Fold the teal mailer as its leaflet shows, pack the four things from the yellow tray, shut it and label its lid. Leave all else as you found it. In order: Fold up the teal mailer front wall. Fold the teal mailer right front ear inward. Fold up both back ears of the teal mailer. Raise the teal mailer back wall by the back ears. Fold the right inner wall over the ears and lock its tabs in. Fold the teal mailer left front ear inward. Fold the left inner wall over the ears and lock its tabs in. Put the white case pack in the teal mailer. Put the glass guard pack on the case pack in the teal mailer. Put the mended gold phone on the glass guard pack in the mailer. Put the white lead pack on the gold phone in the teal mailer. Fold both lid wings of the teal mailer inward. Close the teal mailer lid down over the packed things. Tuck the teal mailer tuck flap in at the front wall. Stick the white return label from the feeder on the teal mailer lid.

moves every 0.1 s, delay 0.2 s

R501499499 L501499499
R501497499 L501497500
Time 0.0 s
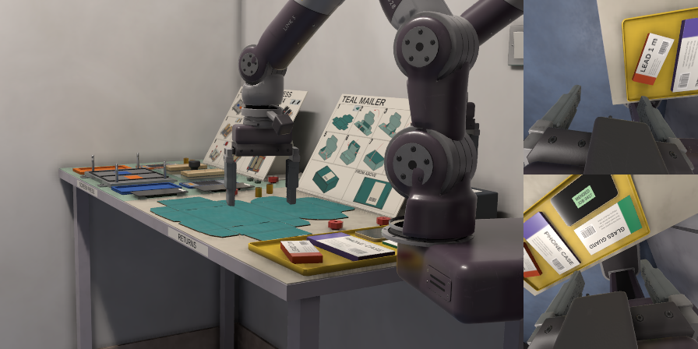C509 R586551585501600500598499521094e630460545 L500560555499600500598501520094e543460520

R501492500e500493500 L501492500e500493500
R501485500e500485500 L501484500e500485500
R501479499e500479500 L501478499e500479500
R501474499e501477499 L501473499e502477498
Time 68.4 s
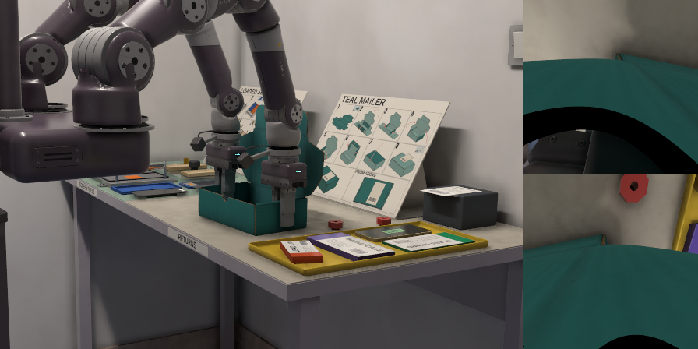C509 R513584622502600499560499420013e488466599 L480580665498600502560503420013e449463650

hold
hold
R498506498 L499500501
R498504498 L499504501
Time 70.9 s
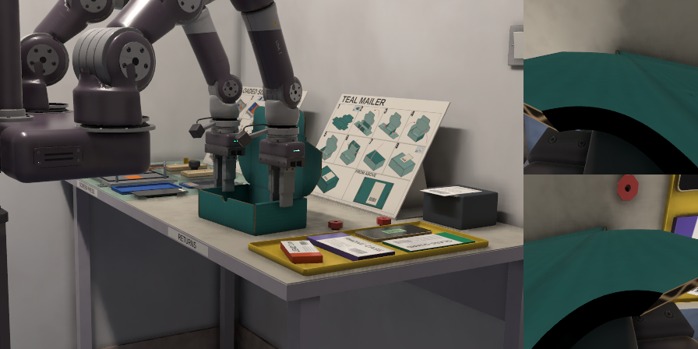C509 R511570621501600500560500420022e484455594 L480570665501600500560500420022e444455650

R507505492 L494506508
R502509496 L497509502
R499510499 L498510499
R498510500 L499510499
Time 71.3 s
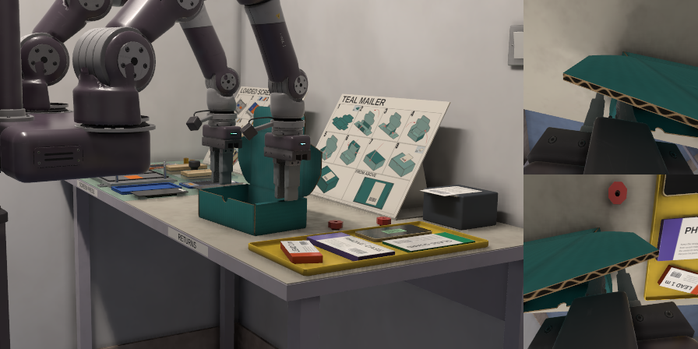C509 R514571619500600500560500420022e486455593 L478571668500600500560500420022e443455652

R499510499
L498510500
L498510500
hold
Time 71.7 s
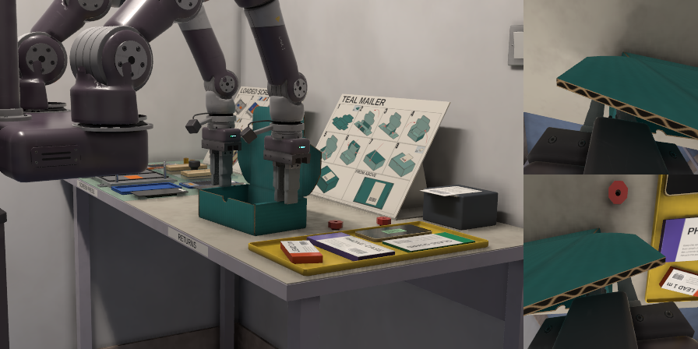C509 R513571619500600501560501420022e487456593 L478571668501600500560499420023e444456652

hold
R499511499 L498511500
R499513499 L498513500
R499515499 L498515500
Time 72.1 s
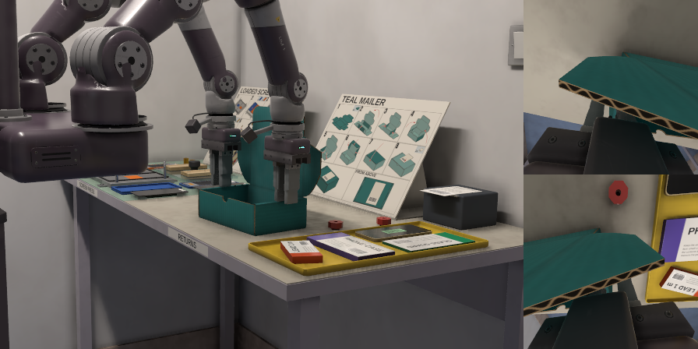C509 R513571619500600501560501420022e487456593 L478571668502600499560499420023e443456653

R499516499 L498516500
hold
L498516500
hold
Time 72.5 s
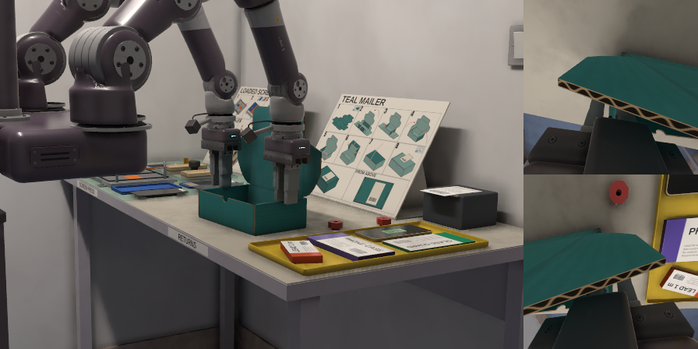C509 R513571619500600502560501420022e487457593 L478571668502600499560498420022e444456653

hold
R502499491498485500514 L497504502501512501500
R505484481498470499528 L496493503501525500504
R511480469499462498500 L496482505501531499500
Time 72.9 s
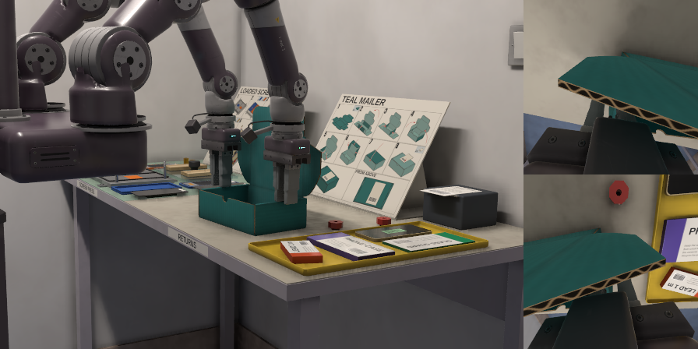C509 R513571618499600501565501424035e487456592 L478571669502600499556498417023e443456653

R514486458499462499513 L496472505500531498500
R520496453499462499500 L496470506500531498500
R527501456500462499514 L499473509500531498504
R535503461500461499500 L501475513500531498500
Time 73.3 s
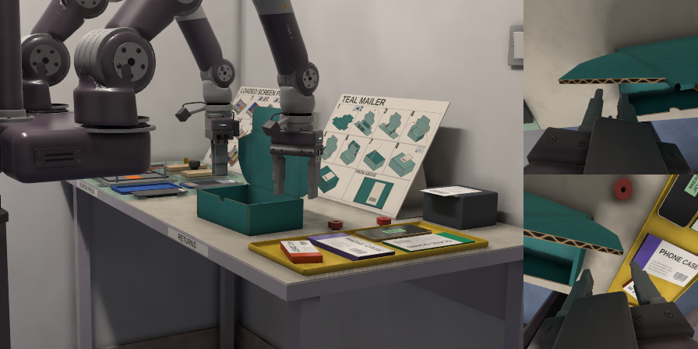C509 R520566603500600500595500469063e489450582 L477562671504600498514498401026e438449652

R540503465499462499513 L502476514500531498500
R542503467499462499500 L502475515500531497500
R540506469499464499504 L500476515499531498504
R529520477499473499500 L500476514499531498500
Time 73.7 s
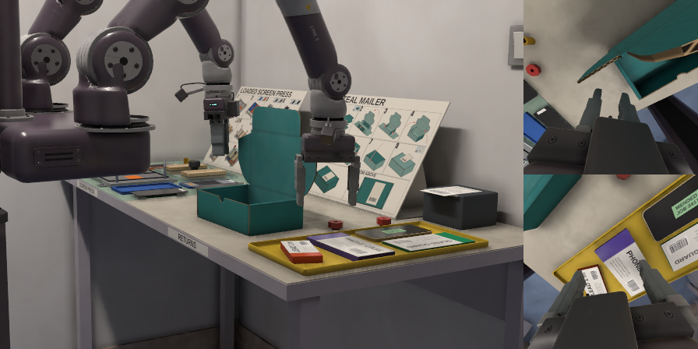C509 R536567588500600501597500523089e498454572 L477551677506600496469498405030e432445653

R518532486499484499500 L501476514500531497500
R508524494500493499500 L501476515500530497500
R502510497 L501477515500529498500
L499486509500518499500
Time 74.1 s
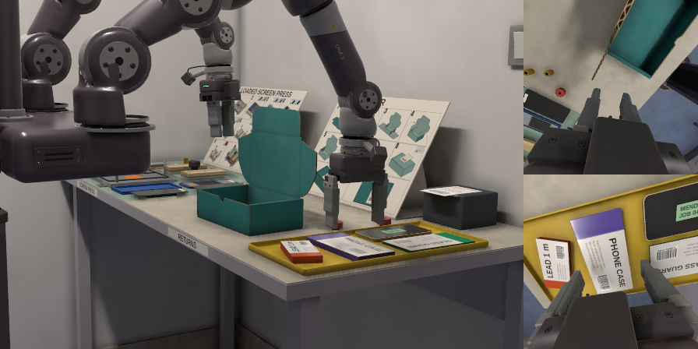C509 R545577582499600500587501549093e506463569 L478541683507600493431499428034e429442655

L499495503500507499500
hold
hold
hold
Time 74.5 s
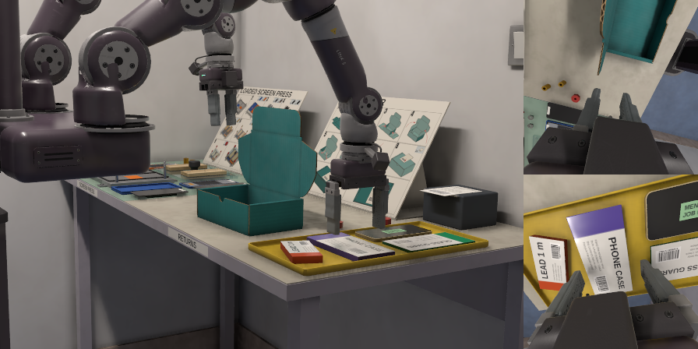C509 R545577581500600500587500549093e506463569 L478538685507599492420500440034e428442656

hold
L498500500
L497500501
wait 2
L499500500
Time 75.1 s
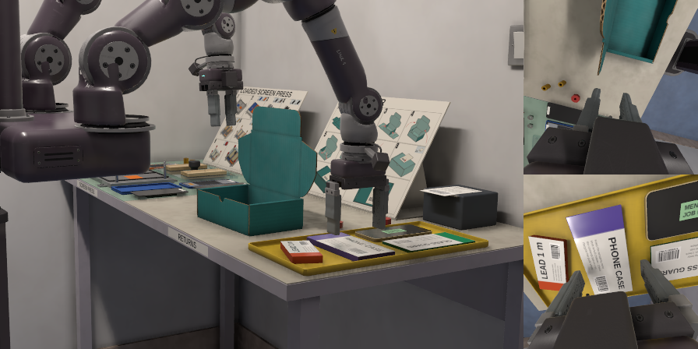C509 R545577581500600500587500549093e506463569 L478538686507599492420500440034e428442656

hold
R497502501
R491509504500498500500
R488516505
R492519503
R497518501
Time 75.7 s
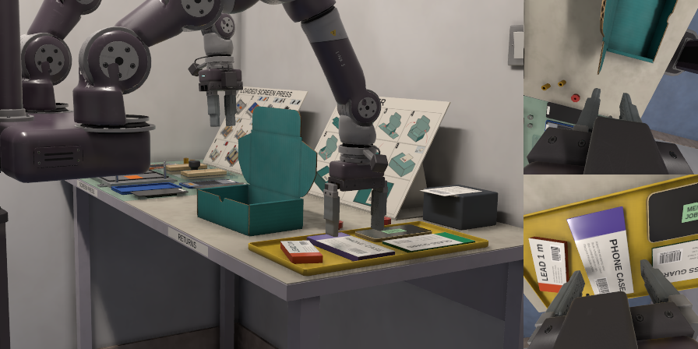C509 R543580582500600500586500550093e506465571 L478538686507599492420500440034e428442656

R499514500
R499508500
hold
R499502500
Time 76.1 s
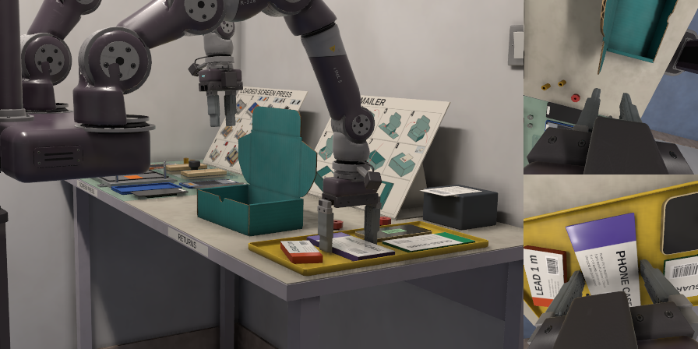C509 R542587583500600500586500550094e508470572 L478538686507599492420500440034e428442656

hold
R499502500500500499500
hold
hold
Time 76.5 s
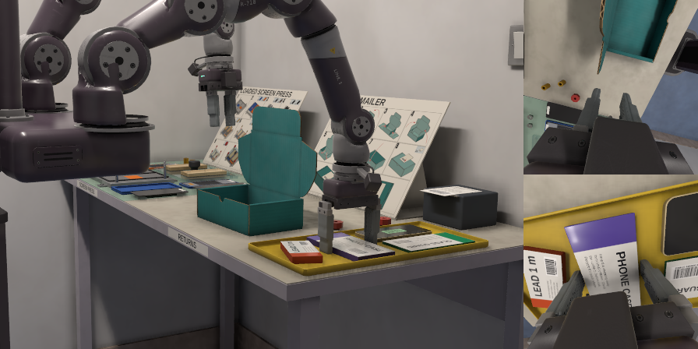C509 R542587583500600500586500551093e508470572 L478538686507599492420500440034e428442656

R499500499
R499498499500500500497
hold
R499498500500500499497
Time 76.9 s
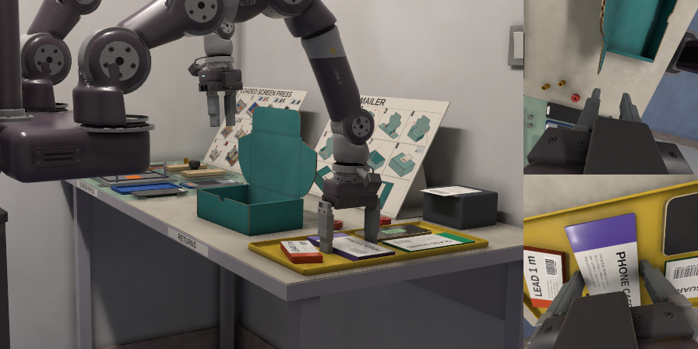C509 R542587583500600499586501551090e508470572 L478538686507599492420500440034e428442656

hold
R499498500501500500497
hold
R500499500500500500497
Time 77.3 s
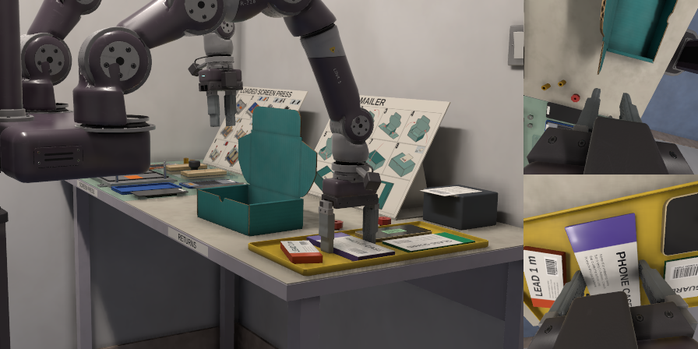C509 R541586583500600500586500551084e508469572 L478538686507599492420500440034e428442656

hold
R499499500500500500497
hold
R499500499500500500497
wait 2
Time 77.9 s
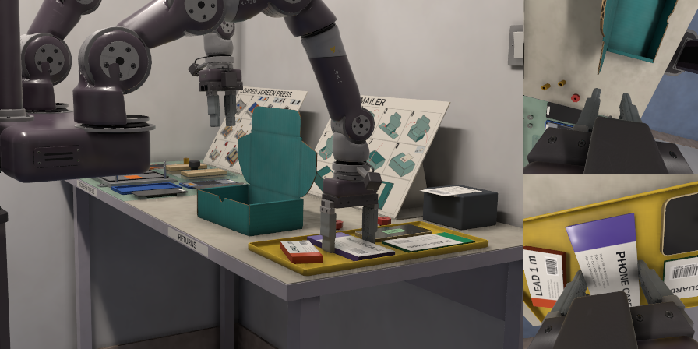C509 R542586583500600500586500551082e508469572 L478538686507599492420500440034e428442656

R493476503
R484455508500499500500
R470452517500497499500 L498499500500500500500
R456463524500496500500 L498499500
R452474534500495501500
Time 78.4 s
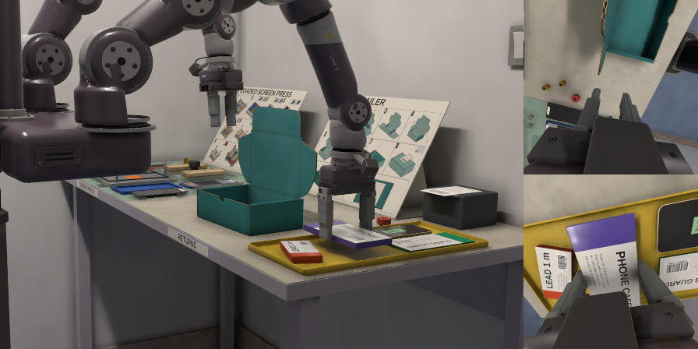C509 R538575585501600500586500552082e500457573 L478538686506599492420500440034e428442656

R456484542500496501500
R461492548500497501500
R464496553500498501500
R466498554501498501500
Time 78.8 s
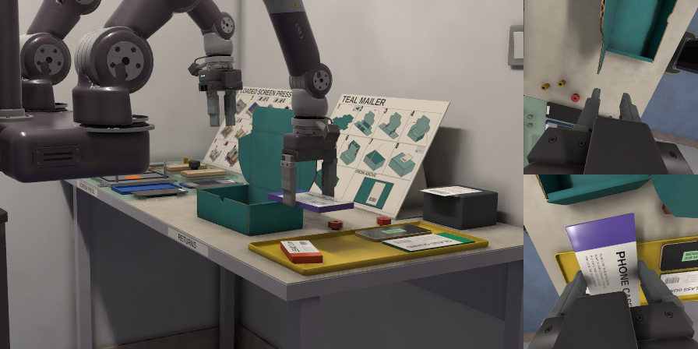C509 R519566600501600499582500557082e488449582 L478538686506599492420500440034e428442656

R465498556501498501500
R466498556501498501500
R469500555501498500500
R474507553
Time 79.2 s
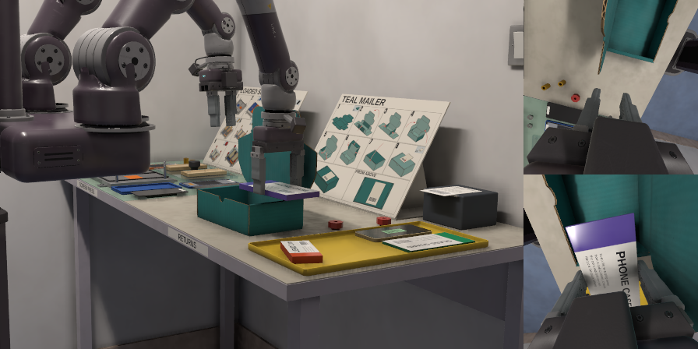C509 R506565623501600499581500559082e478451595 L478538686506599492420500440034e428442656

R480512545
R488510528501500501500
R495503511
hold
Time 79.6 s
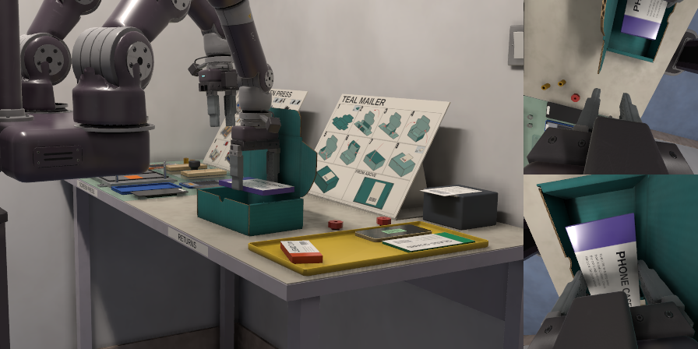C509 R496569643501600499580500560082e473459605 L478538686506599492420500440034e428442656

hold
hold
hold
R501500499
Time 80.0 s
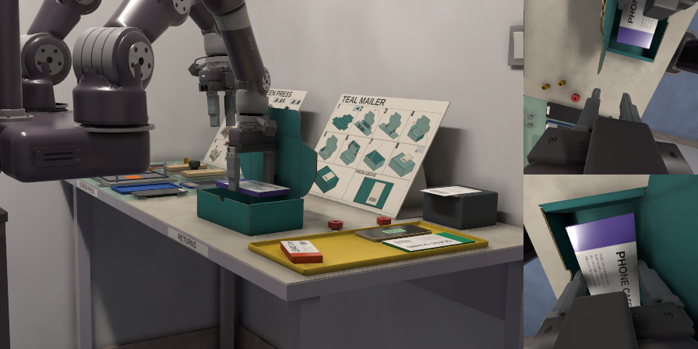C509 R496569644500600500580500560082e473459605 L478538686506599492420500440034e428442656

hold
hold
hold
R497511498500502500500
R495525497500505500500
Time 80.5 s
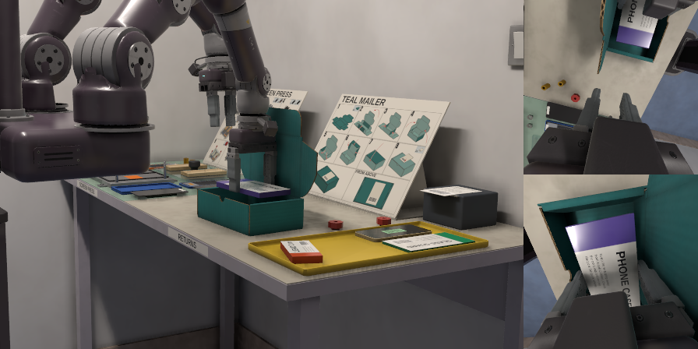C509 R496569644500600500580500560082e473459605 L478538686506599491420500440034e428442656

R496534497
R498534498
R499526499
R499517499
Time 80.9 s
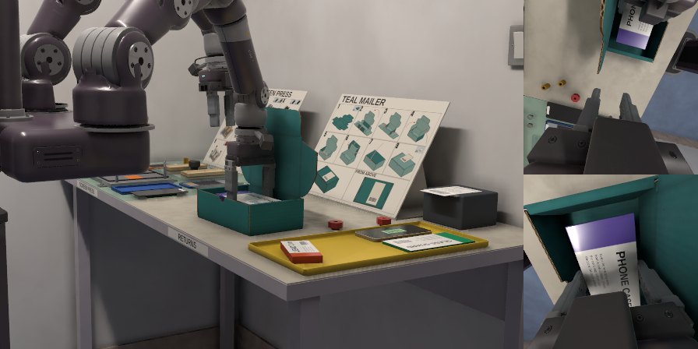C509 R495580643500600499583500556082e475468609 L478538686506599491420500440034e428442656

R499508499
hold
hold
hold
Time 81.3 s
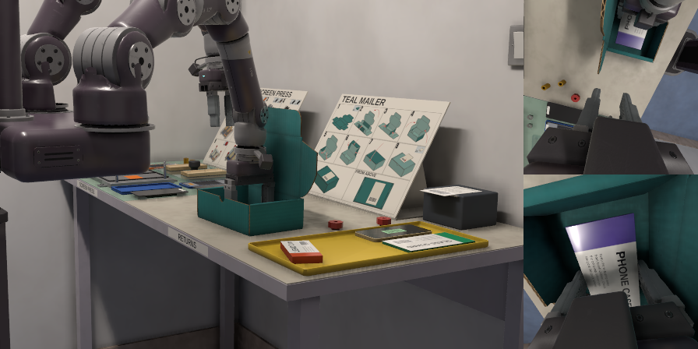C509 R495586643500600500583500556082e475471611 L478538686506599491420500440034e428442656

R500500499500500500509
hold
hold
hold
R499486499
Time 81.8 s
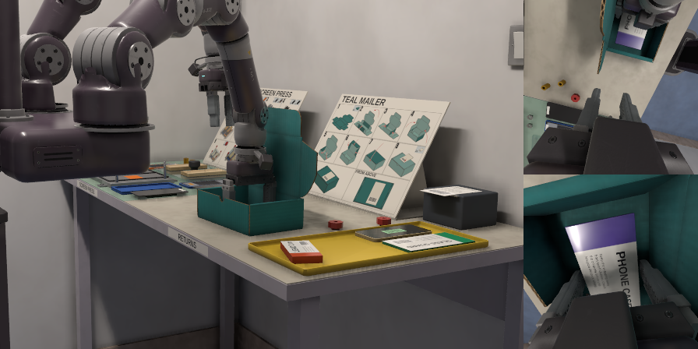C509 R495587643500600499583500556091e475471611 L478538686506599491420500440034e428442656

R499462499
R502449490501504500500
R505452475500512500500
R509466459500519500500
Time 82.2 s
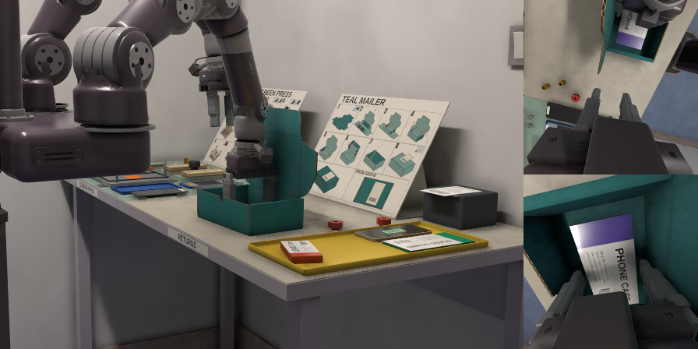C509 R495577643500600500583500556091e474462606 L478538686506599491420500440034e428442656

R514482448500524500500
R520494444499527501500
R526499444499528501500
R530500446499528500500
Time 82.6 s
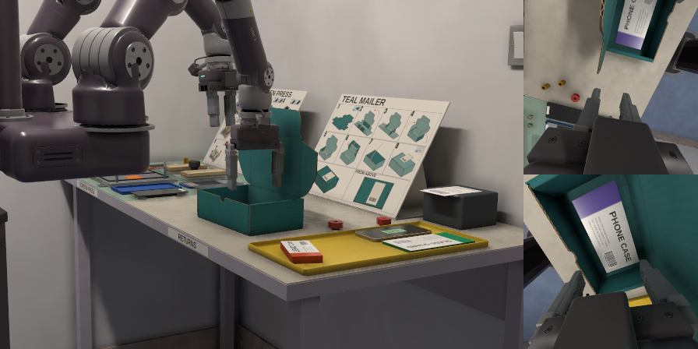C509 R499566626500600501595499530091e477450594 L478538686506599491420500440034e428442656

R532500447499528500500
R537500452499528500500
R544501458499529500500
R550502467499529499500
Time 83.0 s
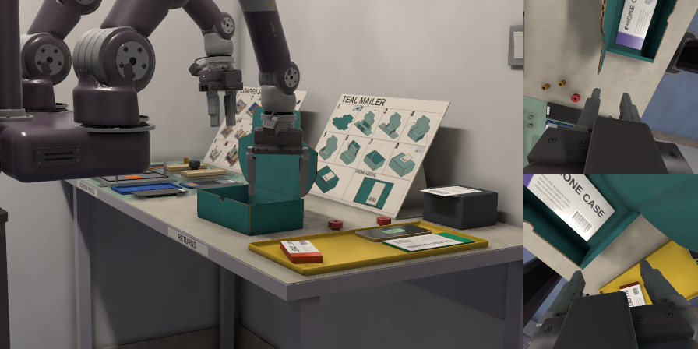C509 R512566605499600501600501491091e486448582 L478538686506599491420500440034e428442656

R555502477499529499500
R558502482499529499500
R559502485500528499500
R559501486500527499500
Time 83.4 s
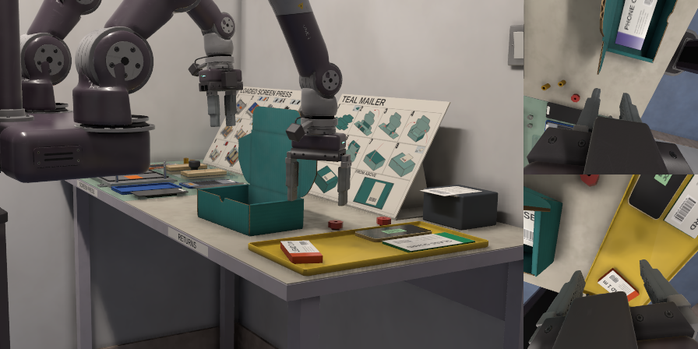C509 R533567593499600500587501451091e498455574 L478538686506599492420500440034e428442656

R558501486500527499500
R551511487500524499500
R538528490500519499500
R522530494500511499500
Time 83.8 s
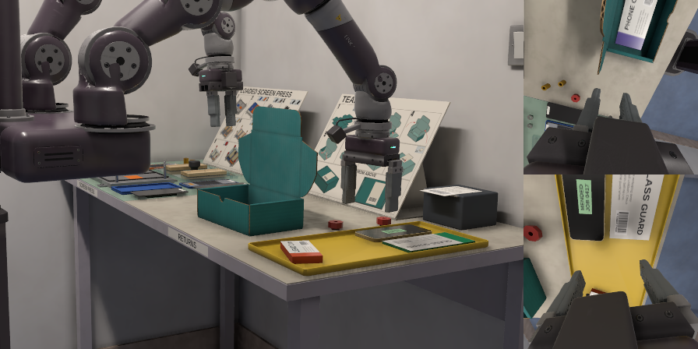C509 R558568587500600500562501422091e509468570 L478538686506599492420500440034e428442656

R509516497
R502504498500501499500
R499499499
hold
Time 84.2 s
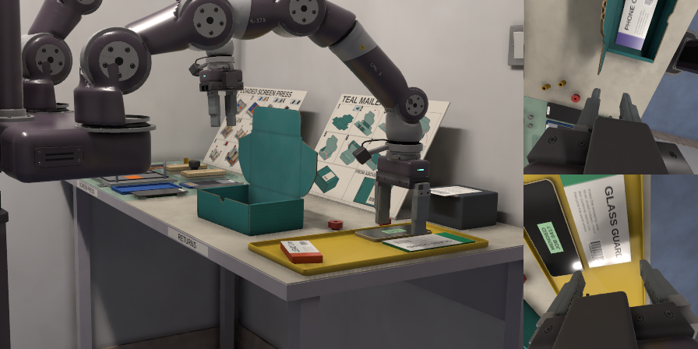C509 R566577585500600500551501414091e513478569 L478538686506599492420500440034e428442656

B504500500
B515500500
B530499499
L502501502 B540499499
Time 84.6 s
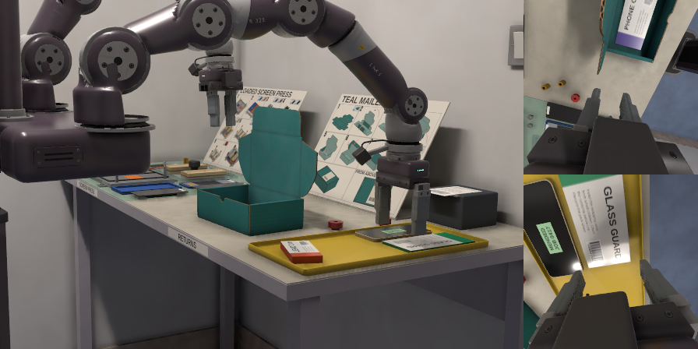C509 R566577585500600500551500414091e515478571 L478538686507599492420500440034e430442658

B542499499
B536500500
B523500500
hold
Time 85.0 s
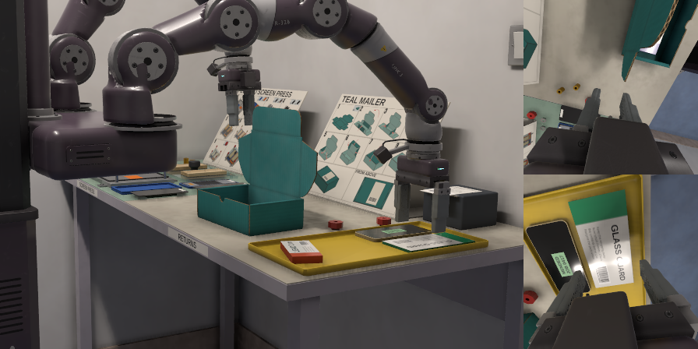C509 R581578594500600500551500414091e528478579 L493539695506599491420499440034e444442667

hold
hold
hold
hold
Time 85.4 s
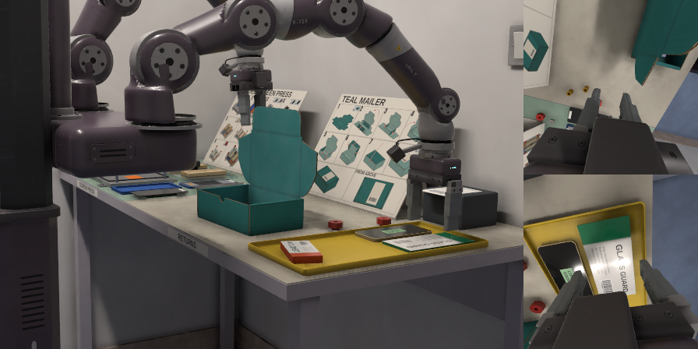C509 R583576596500600500551500414091e530477580 L494537696507599492420500440034e445441667

hold
hold
hold
hold
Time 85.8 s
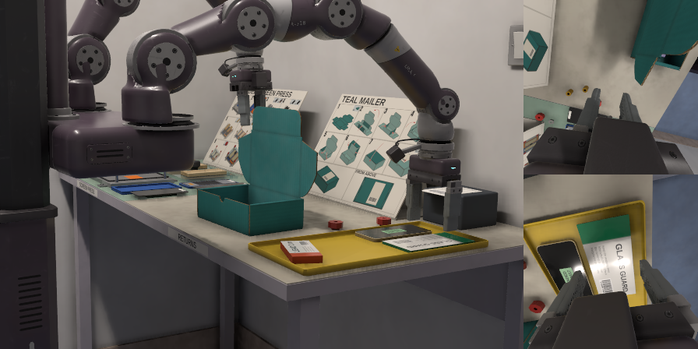C509 R583577596500600500551500414091e530478580 L496538697506599491420500440034e446442668

hold
R499512498
R499523495
R498519495
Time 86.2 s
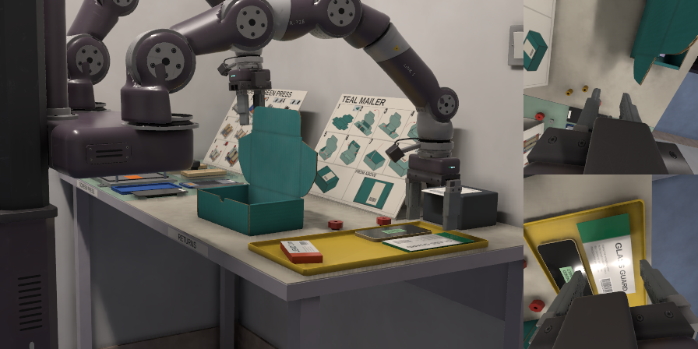C509 R583577596500600500551500414091e530479580 L495538697506599492420500440034e446442668

hold
hold
hold
hold
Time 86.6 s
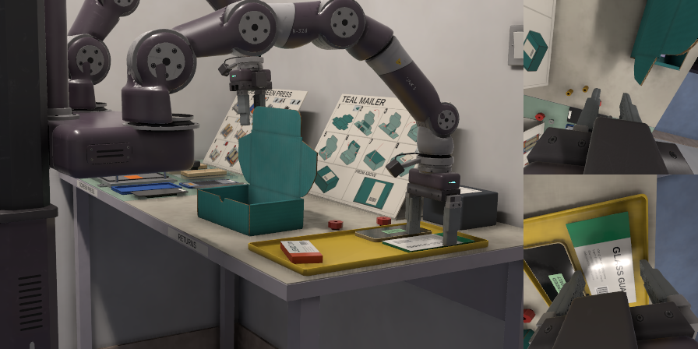C509 R583584594500600500551500414091e531483580 L495538697506599492420500440034e445442668

hold
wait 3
R498500501
R498503501
R499506501
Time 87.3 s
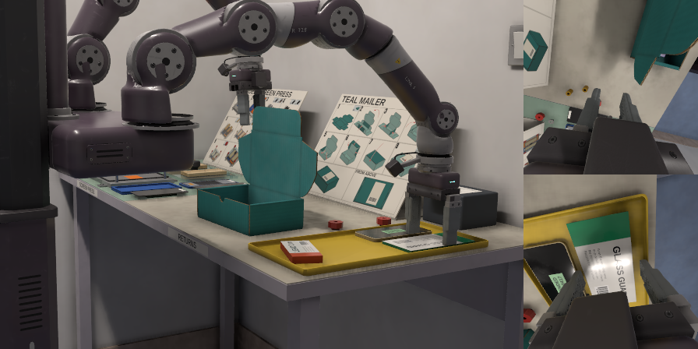C509 R583584595500600500551500414091e531483580 L495538697506599492420500440034e445442668

R499507500500500500497
R498506501
R497506501499501500497
hold
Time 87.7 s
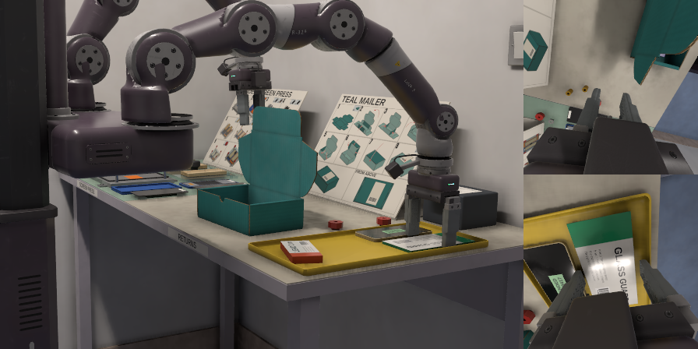C509 R583585595500600501551501414088e531484580 L495538697506599492420500440034e446442668

R498506500499500499497
hold
R498505500498500499497
hold
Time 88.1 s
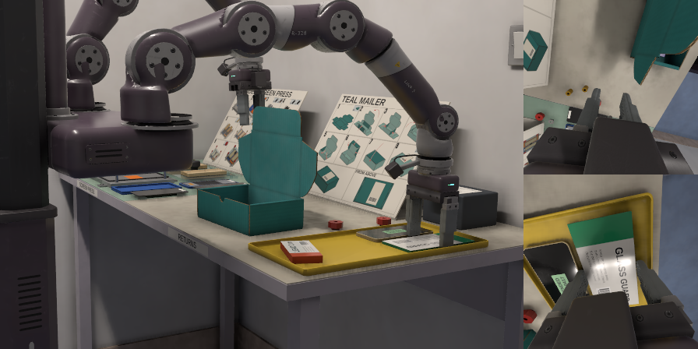C509 R583585596499600502551502414081e531484580 L495538697506599492420500440034e446442668

hold
R498504500499501499506
R498503500499501499516
hold
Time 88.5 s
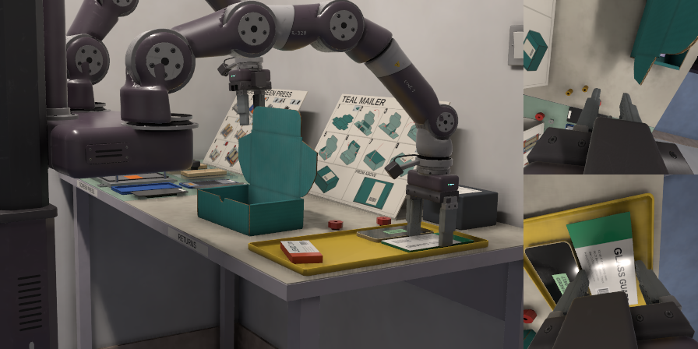C509 R583585596499600501551502414078e531484580 L495538697506599492420500440034e446442668

R498503500
R497503501
R497502502
R497498501
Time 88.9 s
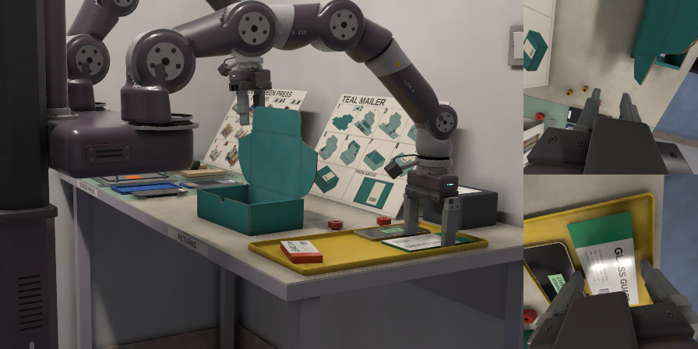C509 R582585596499600501550502414093e531484581 L495538697506599492420500440034e446442668

R497494501
hold
R499496500
hold
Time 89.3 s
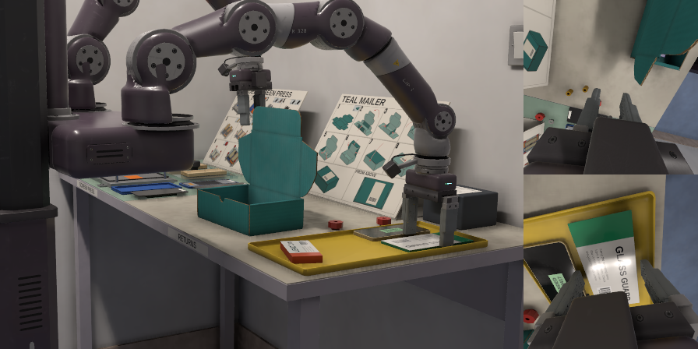C509 R582584597500600501550501414094e531482581 L495538697506599491420500440034e446442668

hold
R495499494500499500500
R491500490
R492502492
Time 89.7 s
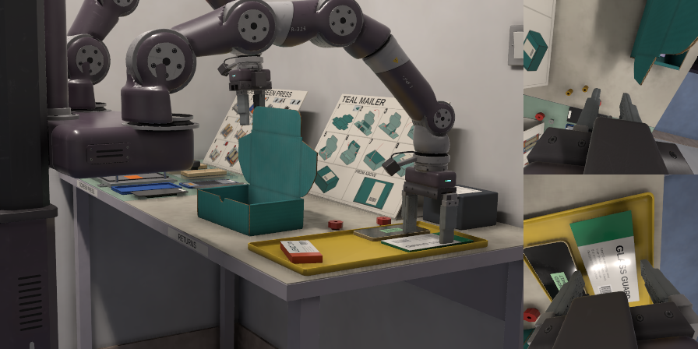C509 R582583597500600500550500414094e530481581 L495538697506599492420500440034e445442668

R496504497
R499506500
R499506501499500500497
R498503501
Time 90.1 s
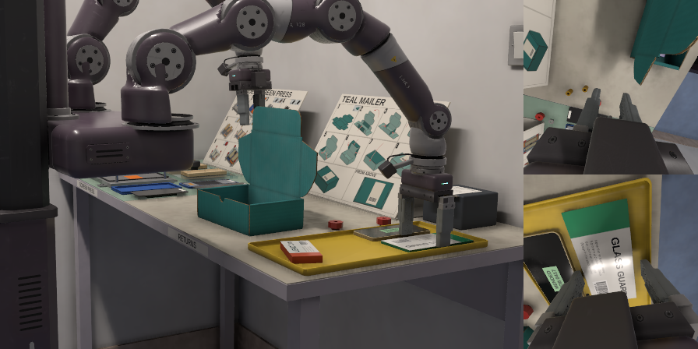C509 R579585594500600501551501414094e530481580 L495538697506599492420500440034e445442668

R498500502500500499497
R498499502
R498499501500500500497
hold
